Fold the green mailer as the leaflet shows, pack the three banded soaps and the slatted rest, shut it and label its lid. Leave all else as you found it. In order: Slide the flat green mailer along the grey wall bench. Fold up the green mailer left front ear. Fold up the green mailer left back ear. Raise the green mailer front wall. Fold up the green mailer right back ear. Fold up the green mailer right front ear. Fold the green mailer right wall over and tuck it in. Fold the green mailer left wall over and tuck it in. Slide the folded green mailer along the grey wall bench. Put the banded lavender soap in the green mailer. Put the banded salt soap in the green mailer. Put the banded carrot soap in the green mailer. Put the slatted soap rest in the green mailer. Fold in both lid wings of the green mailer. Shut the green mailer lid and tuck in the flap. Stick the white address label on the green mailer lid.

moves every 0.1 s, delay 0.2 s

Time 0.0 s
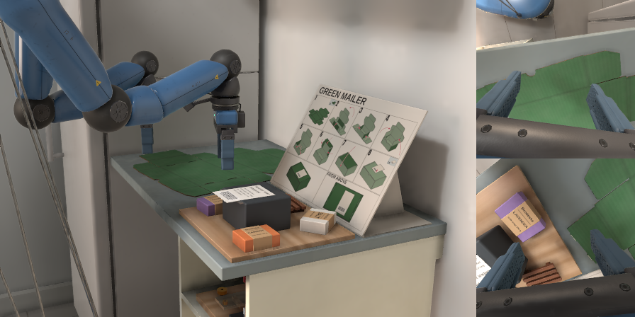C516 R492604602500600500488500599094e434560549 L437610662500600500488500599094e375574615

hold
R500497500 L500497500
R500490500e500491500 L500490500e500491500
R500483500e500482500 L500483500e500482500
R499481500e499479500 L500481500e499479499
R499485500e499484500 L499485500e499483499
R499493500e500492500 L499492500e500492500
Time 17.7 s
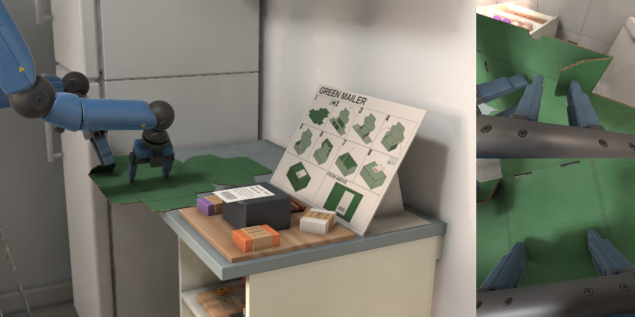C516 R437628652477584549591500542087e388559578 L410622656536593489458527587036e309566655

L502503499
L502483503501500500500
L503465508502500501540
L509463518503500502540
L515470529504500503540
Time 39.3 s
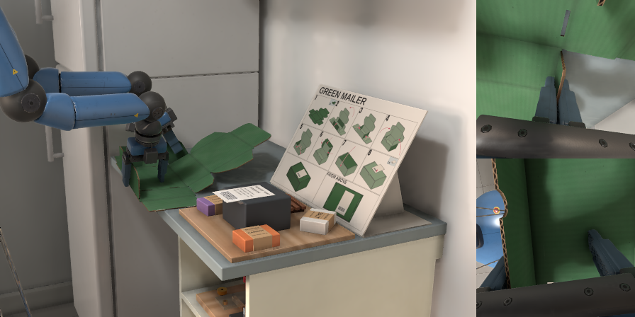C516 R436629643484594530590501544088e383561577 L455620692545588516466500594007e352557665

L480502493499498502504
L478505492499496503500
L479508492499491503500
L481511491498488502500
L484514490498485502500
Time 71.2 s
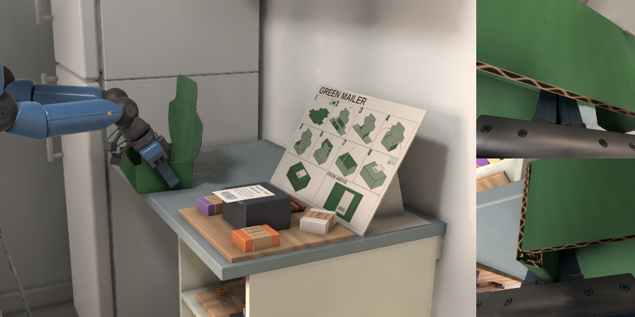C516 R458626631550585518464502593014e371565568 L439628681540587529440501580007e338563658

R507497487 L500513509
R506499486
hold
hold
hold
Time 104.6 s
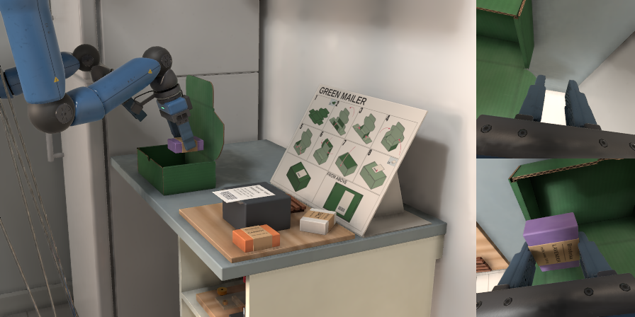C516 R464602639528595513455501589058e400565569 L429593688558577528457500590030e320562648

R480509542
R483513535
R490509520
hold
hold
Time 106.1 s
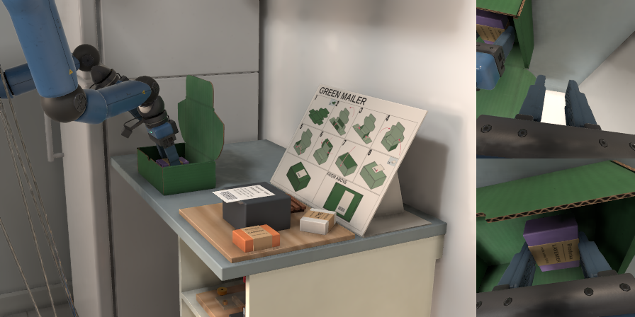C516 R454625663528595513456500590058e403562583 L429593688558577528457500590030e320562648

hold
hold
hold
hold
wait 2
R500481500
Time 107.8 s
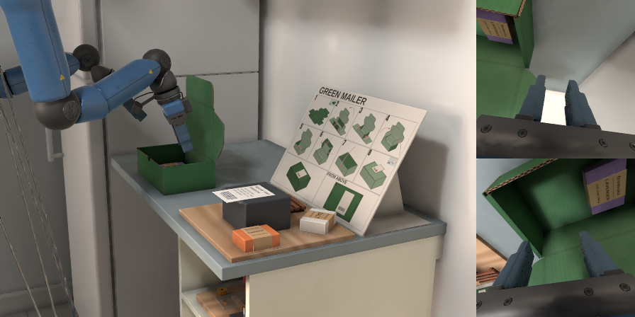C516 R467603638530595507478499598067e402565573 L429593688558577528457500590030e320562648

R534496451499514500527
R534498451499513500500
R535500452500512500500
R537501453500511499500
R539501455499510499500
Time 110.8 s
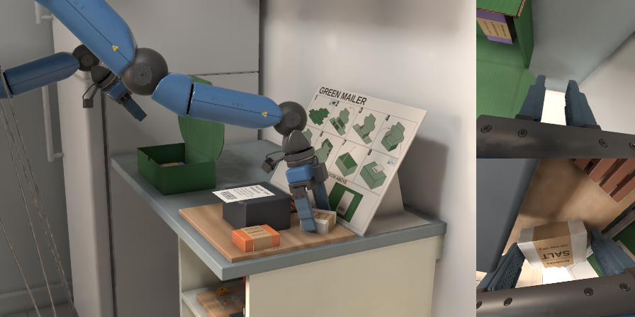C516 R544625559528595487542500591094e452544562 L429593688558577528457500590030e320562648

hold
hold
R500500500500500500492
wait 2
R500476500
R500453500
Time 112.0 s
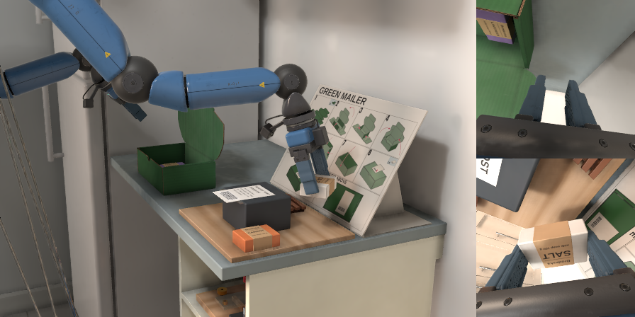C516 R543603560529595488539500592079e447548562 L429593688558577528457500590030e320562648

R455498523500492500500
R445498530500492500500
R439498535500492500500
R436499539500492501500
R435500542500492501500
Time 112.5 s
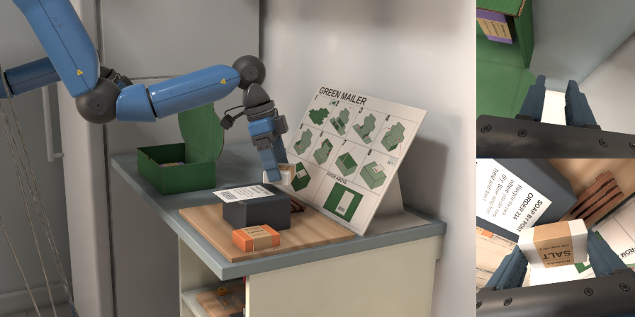C516 R520601572531595492525500597079e427559564 L429593688558577528457500590030e320562648

R438500546500492500500
R443500548500492500500
R451500549500491501500
R460500551501490501500
R468501554501485501500
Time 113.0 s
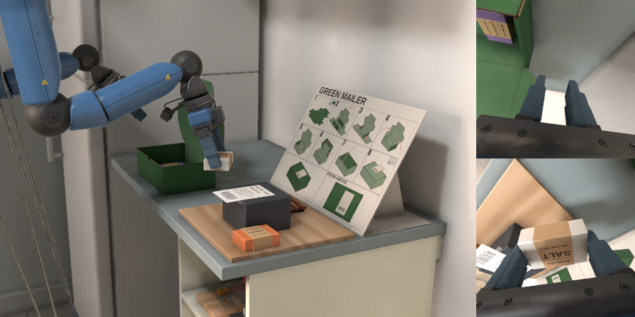C516 R486601597531595496509501600079e401566563 L429593688558577528457500590030e320562648

R474502556500480500500
R476502558501478500500
R476503558501477501500
R477509553500480501500
R480514546501484500500
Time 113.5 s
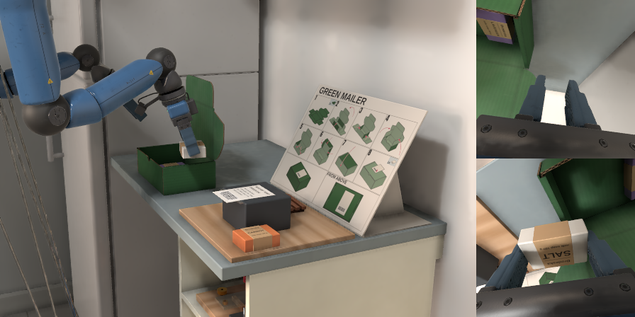C516 R470602627530595507476500597079e399566565 L429593688558577528457500590030e320562648

R487512530501489500500
hold
hold
hold
hold
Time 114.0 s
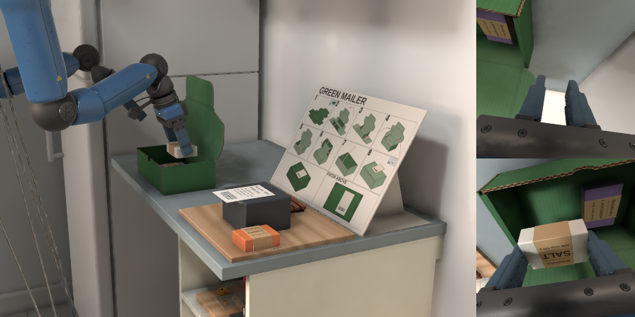C516 R462607643528595513456500590079e401565571 L429593688558577528457500590030e320562648

hold
R500500501
R500499502
hold
hold
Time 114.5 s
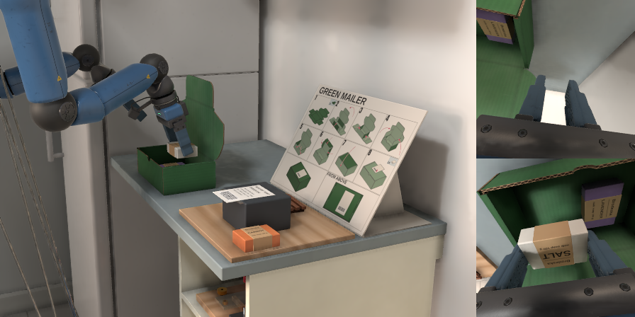C516 R463607643528595513456500590079e401565571 L429593688558577528457500590030e320562648

R500522499
R500542499
R500542499
R499532500
R499522500
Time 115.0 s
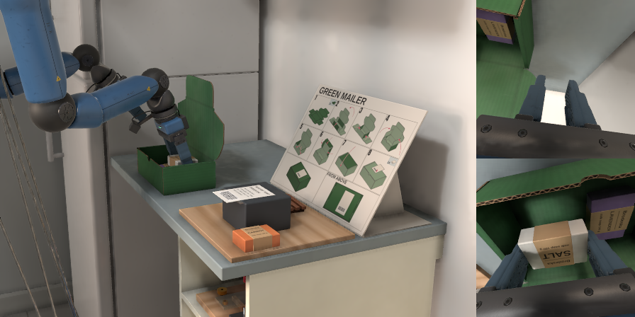C516 R463618643528595513456500590079e400565571 L429593688558577528457500590030e320562648

R499514500500500500510
R500507500500500500509
hold
hold
hold
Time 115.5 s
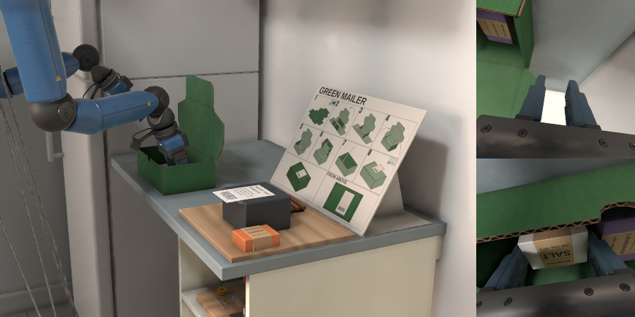C516 R463627644528595513456500590083e400565571 L429593688558577528457500590030e320562648

hold
hold
hold
R500481499
R500462500
R500457500
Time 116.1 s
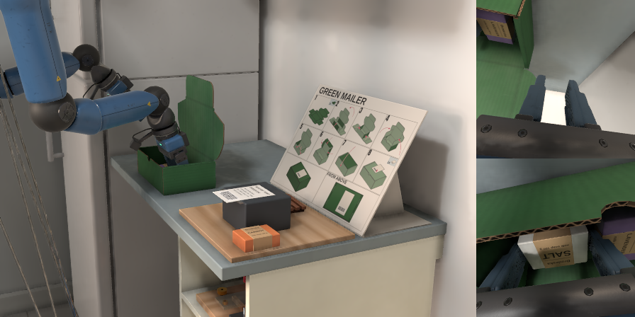C516 R463627644528595513456500590088e400565571 L429593688558577528457500590030e320562648

R501459497500503500500
R509469479500516500500
R517481460500530500500
R520487450500536500500
R521488449500537500500
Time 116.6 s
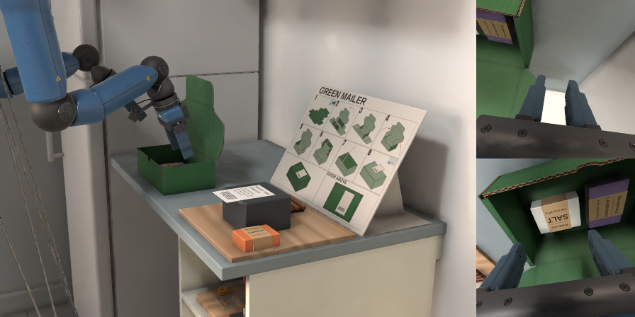C516 R464607640529595511466500594088e400565570 L429593688558577528457500590030e320562648

R522491449499537500500
R522495449499536500506
R522498449499529500500
R523500448499520500500
R523501448500516500500
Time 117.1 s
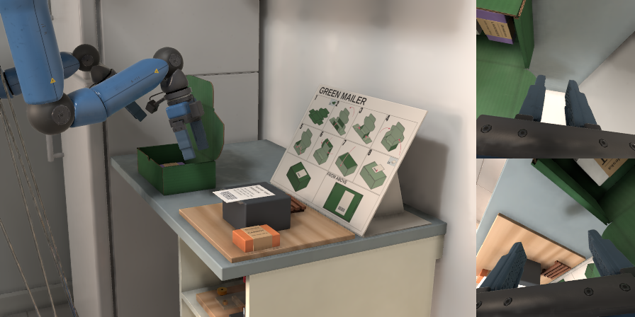C516 R476601612529595490534500594088e401566567 L429593688558577528457500590030e320562648

R523501448500516499500
R524501448499515499500
R524502447499515500500
R524503448499515500500
R524503448499515500500
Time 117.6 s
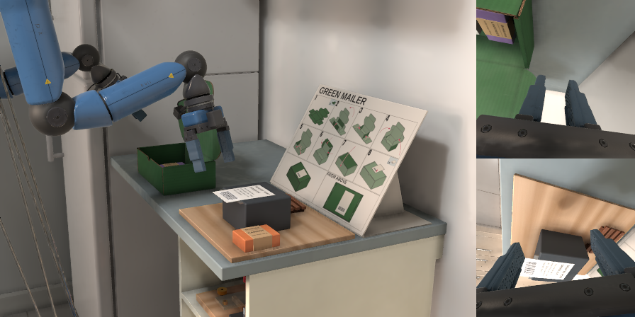C516 R488601583524595481563500577094e403565564 L429593688558577528457500590030e320562648

R524504447500515500500
R525505446500515499500
R526507446499516499500
R524508450499515500500
R515505469
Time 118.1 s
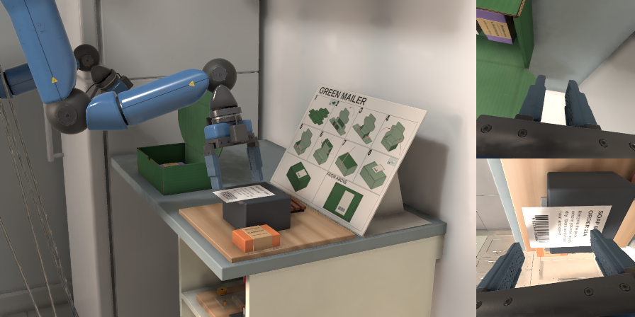C516 R502603554517595475583500556094e414564561 L429593688558577528457500590030e320562648

R505501489499502499500
hold
R499499501500500500500
R500500501
hold
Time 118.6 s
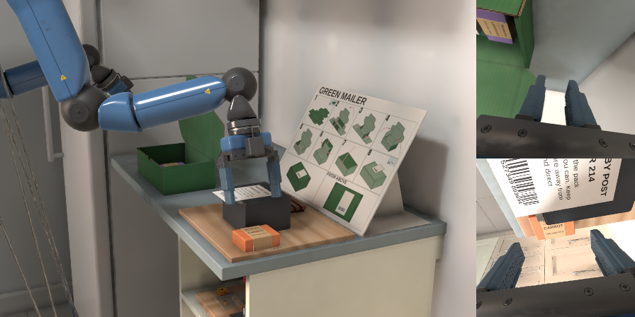C516 R508606540514595472590500544094e421562558 L429593688558577528457500590030e320562648

R501504498
R504521491503501501500
R505539485506502503500
R503543489505501502500
R501538496
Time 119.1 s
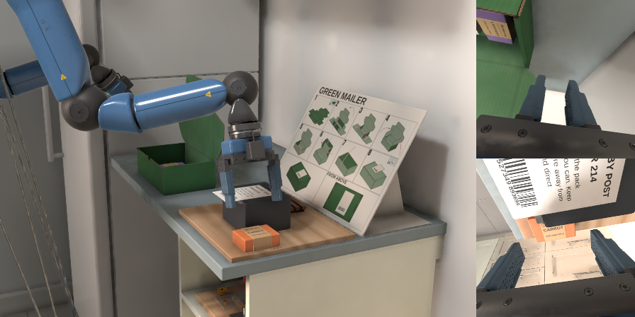C516 R509610538513596474590500543094e422561557 L429593688558577528457500590030e320562648

R500522500
hold
hold
R500499500500500500479
hold
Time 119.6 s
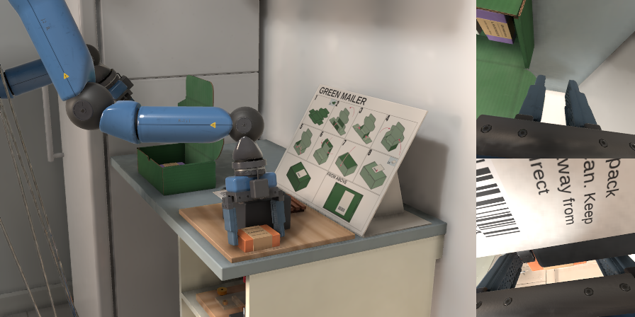C516 R510625535510597478591500542094e424560556 L429593688558577528457500590030e320562648

hold
hold
hold
hold
hold
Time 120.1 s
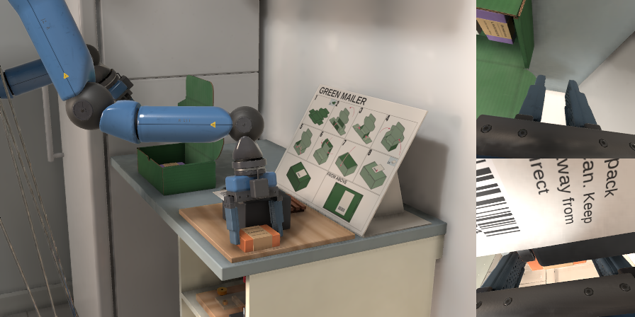C516 R510625535510597478591500542080e424560556 L429593688558577528457500590030e320562648

R500500500500500500492
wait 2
R500476500
R500453500
R499447500500499500500
R498454502500498500500
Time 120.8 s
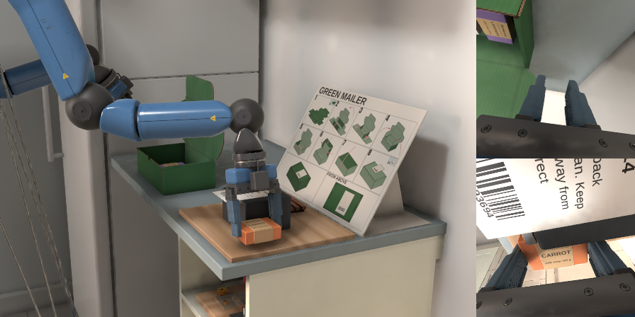C516 R510618535511597478591500542079e424560556 L429593688558577528457500590030e320562648

R496472508500493500500
R493489516500488501500
R488497527500487501500
R483498538500486500500
R478498548500486500500
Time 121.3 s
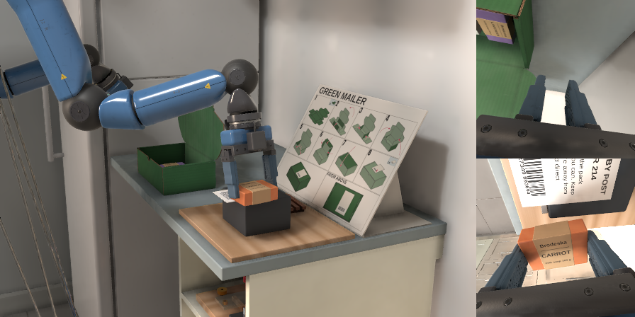C516 R507602541513597480584500554079e422561556 L429593688558577528457500590030e320562648

R474498555500487500500
R472498559500487500500
R472499563500486500500
R472500565501486500500
R471500565501486500500
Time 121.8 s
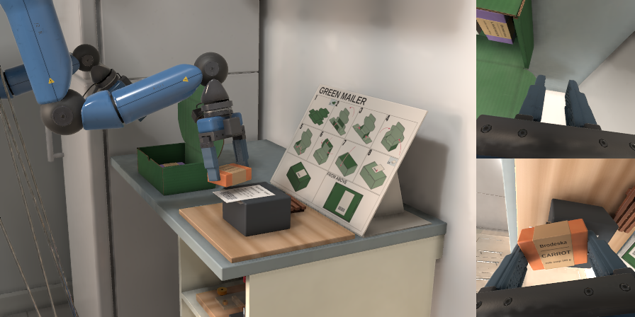C516 R494601570518597483567500574079e409565562 L429593688558577528457500590030e320562648

R471500563501486501500
R473500560501486501500
R476499556501482500500
R479500552500476500500
R481501550500470500500
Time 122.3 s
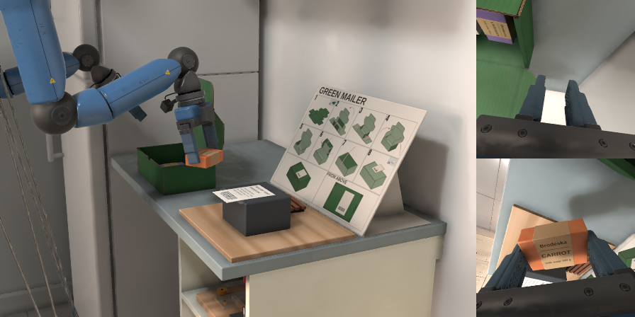C516 R479601604522597489544500590079e403565566 L429593688558577528457500590030e320562648

R482501549501466501500
R482502547501464501500
R483504545501465500500
R484510542501470500500
R485515536500476500500
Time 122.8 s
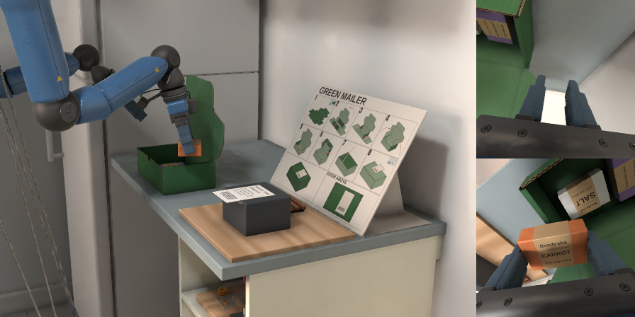C516 R468602631524597503484501599079e403565571 L429593688558577528457500590030e320562648

R491511521500486500500
R497503507
hold
hold
hold
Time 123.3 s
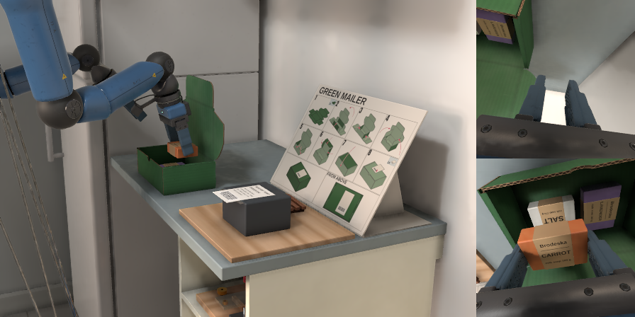C516 R463607644522597510456500590079e403564574 L429593688558577528457500590030e320562648

hold
R500520500
R500539500
R500534499
R500520499501500500510
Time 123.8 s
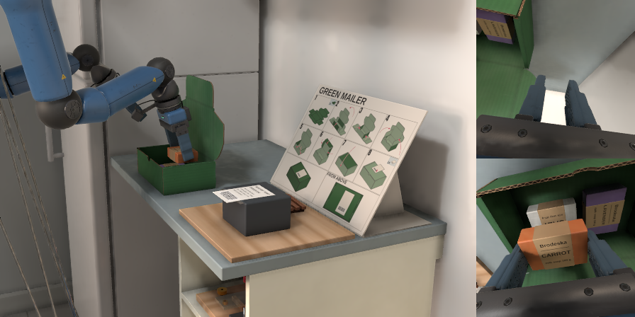C516 R463613644522597510456500590079e403564574 L429593688558577528457500590030e320562648

R499509499500500500509
R499502500500500500500
hold
hold
hold
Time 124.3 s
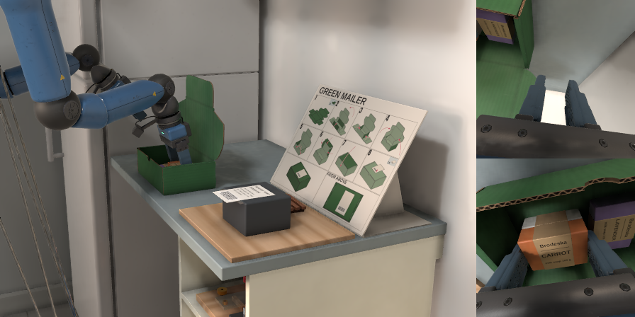C516 R463621644522597511457500590079e402564573 L429593688558577528457500590030e320562648

hold
hold
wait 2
R500487500
R500475500
R500471500
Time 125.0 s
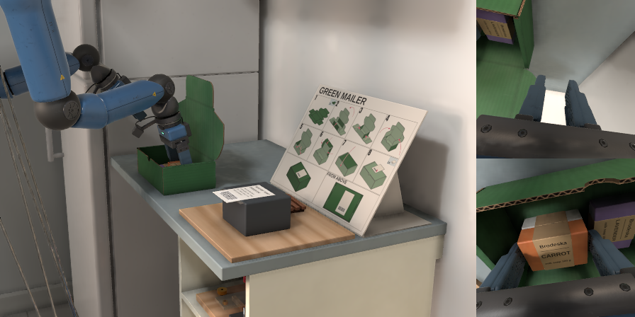C516 R463620643522597510457500590088e402565573 L429593688558577528457500590030e320562648

R500473494500502500500
R500478467499514499500
R500484439499526499500
R504488431500531499500
R509490435499532499500
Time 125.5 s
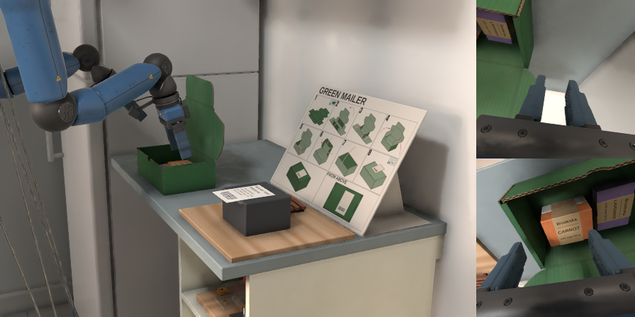C516 R463606634524597507470501595088e401565570 L429593689558577528457500590030e320562648

R514492443499532499500
R517494450499532498491
R518496456498531498500
R520498462498529499500
R527500469499527499500
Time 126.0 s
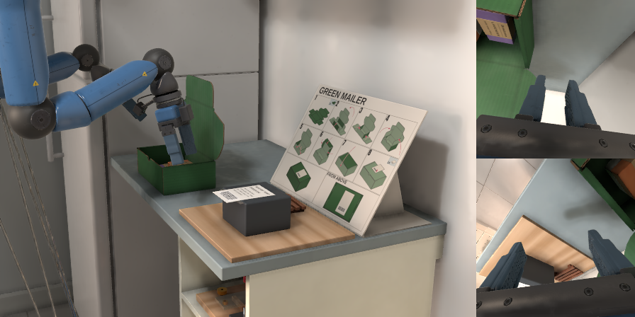C516 R469601602526596491529501596088e393566560 L429593688558577528457500590030e320562648

R535501476499524499500
R545502484499523498500
R555503492499522498500
R564504500500522499500
R568505505500521499497
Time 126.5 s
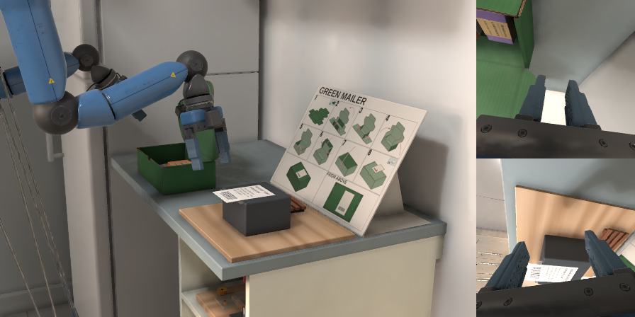C516 R488602588520596478571501571079e404565565 L429593688558577528457500590030e320562648

R560505509499518499500
R549504511500514498500
R544504512500512498500
R536503510500509499500 L499499500
R518501506501504499500
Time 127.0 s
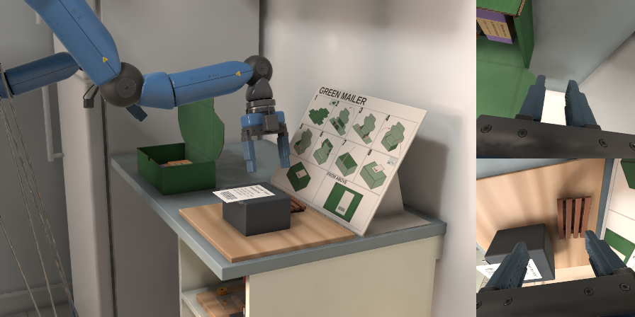C516 R521605591512595472591501542076e437552577 L429593688558577528457500590030e320562648

hold
R500500501
hold
R500500500500500500500
hold
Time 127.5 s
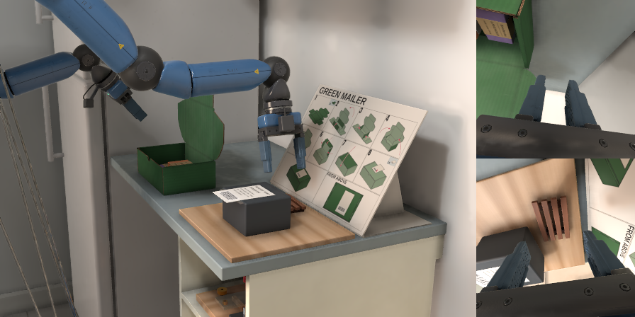C516 R528606593511595471593500537076e447544581 L429593688558577528457500590030e320562648

hold
hold
R499499500
R499499500
R500508498
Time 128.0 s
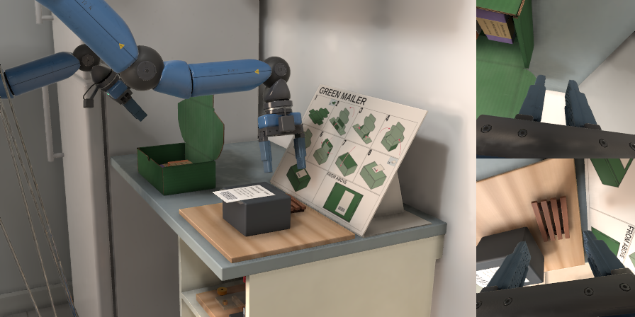C516 R528606593511595471593500536076e447544581 L429593688558577528457500590030e320562648

R503528492500502500500
R504543489500503500500
R503544493
R501534498
R500516500
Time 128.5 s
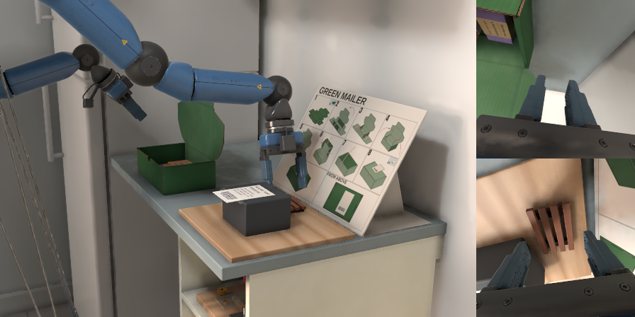C516 R529619590510595471594500534076e450542580 L429593688558577528457500590030e320562648

R500503501
hold
R499499500500500500478
hold
hold
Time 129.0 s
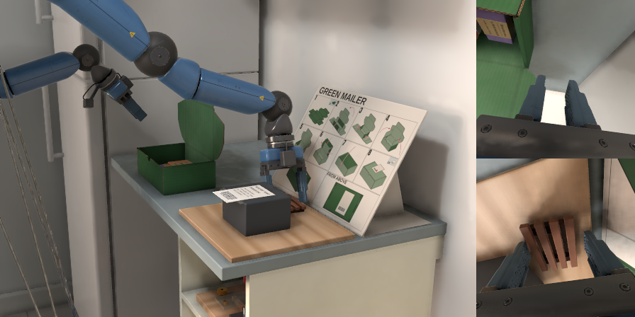C516 R529626590510595471594500534076e455537582 L429593688558577528457500590030e320562648

hold
hold
hold
hold
R500500500500500500494
hold
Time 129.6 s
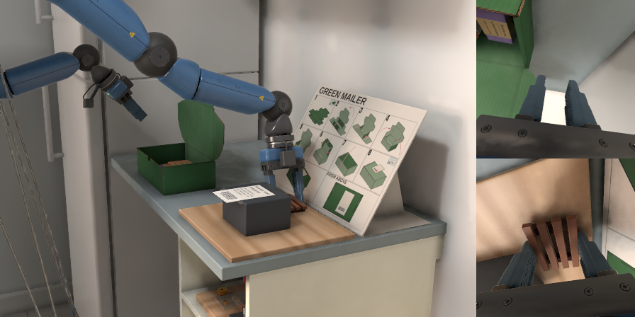C516 R529626590510595471594500534058e455537582 L429593688558577528457500590030e320562648

hold
R500483500500500500492
R500466500
R499459499
R498457499500498500500
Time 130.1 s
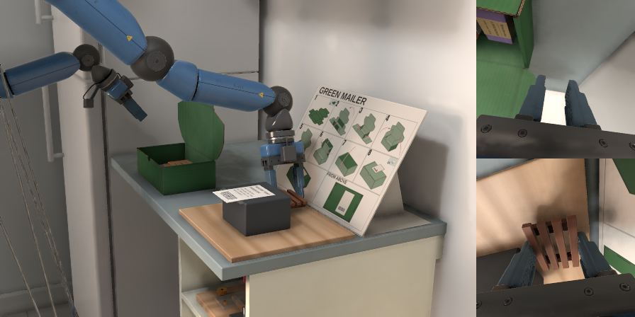C516 R529621590510595471594500534058e453539581 L429593689558577528457500590030e320562648

R494460499500494500500
R480475498499487500500
R463489497499481500500
R446496497500480500500
R435497498500480501500
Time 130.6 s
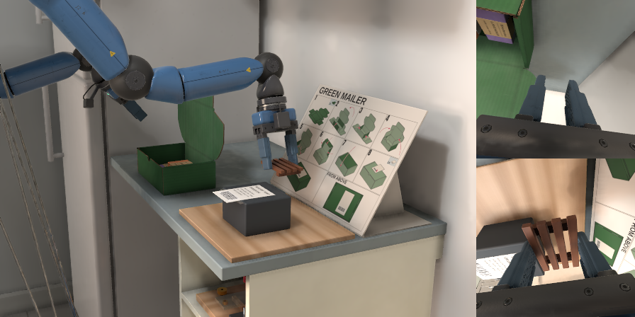C516 R523603590515595473588499547058e442549578 L429593689558577528457500590030e320562648

R427498500499480501500
R424499503499479501500
R431500509500478501500
R441500516500479501500
R458500526500479501500
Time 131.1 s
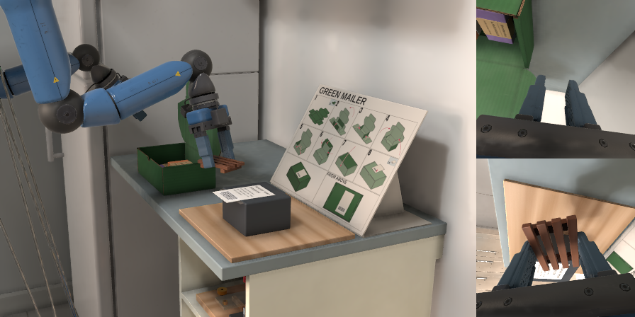C516 R486601590524595480563500578058e407565566 L429593688558577528457500590030e320562648

R474501535500478500500
R482502545500477500500
R485501553500477501500
R487501558501477501500
R487502562501477500500
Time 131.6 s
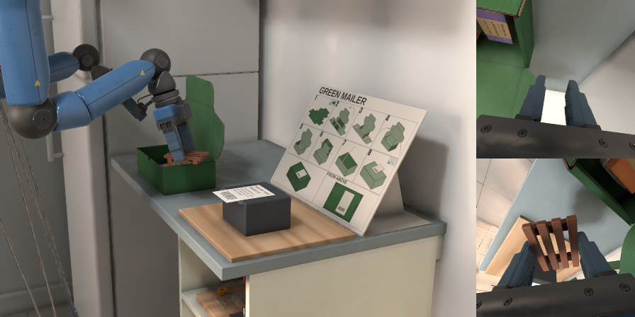C516 R467601609530595491526501597058e393566560 L429593688558577528457500590030e320562648

R486502564501477500500
R486502563500478501500
R486503561500478501500
R485504558501477500500
R484509551501480500500
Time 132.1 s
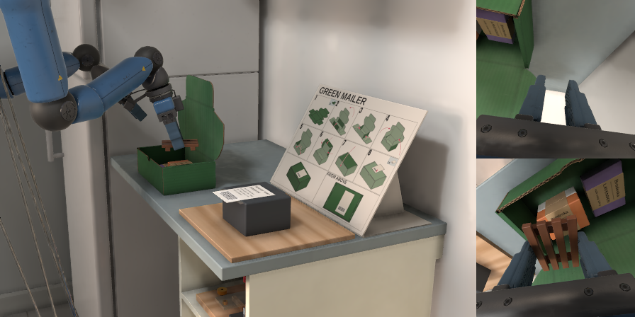C516 R460602643531595504483501599058e401565572 L429593688558577528457500590030e320562648

R484514542501484500500
R489511525501491500500
R496504509
hold
hold
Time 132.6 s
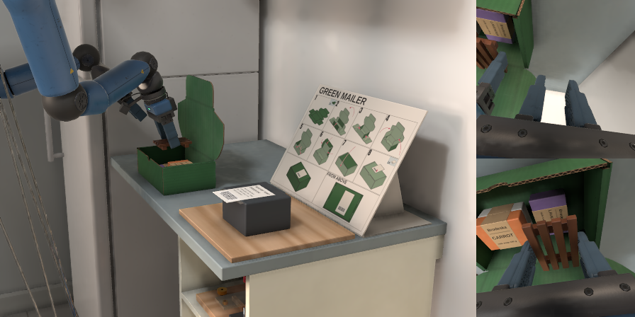C516 R453608664528595513457501590058e403562584 L429593689558577528457500590030e320562648

hold
hold
R498520499
R496539498
R497534498
